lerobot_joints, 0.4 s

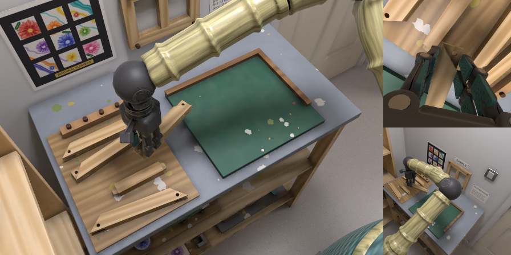R joints 125 17 63 103 -59 -69 -29, 662 88 111, 1 1 -100, 98 20 1, 35. Torso joints 480. Base. Camera 232 304 890, 41 -36 -84, -66 -75 0
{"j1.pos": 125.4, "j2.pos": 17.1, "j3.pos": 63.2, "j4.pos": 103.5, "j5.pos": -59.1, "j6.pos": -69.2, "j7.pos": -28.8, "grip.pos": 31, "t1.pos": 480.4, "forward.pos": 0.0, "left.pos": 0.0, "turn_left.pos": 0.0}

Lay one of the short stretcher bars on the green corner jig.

{"j1.pos": 126.3, "j2.pos": 30.6, "j3.pos": 62.3, "j4.pos": 113.3, "j5.pos": -63.5, "j6.pos": -72.1, "j7.pos": -48.3, "grip.pos": 0, "t1.pos": 479.7, "forward.pos": 0.0, "left.pos": 0.0, "turn_left.pos": 0.0}
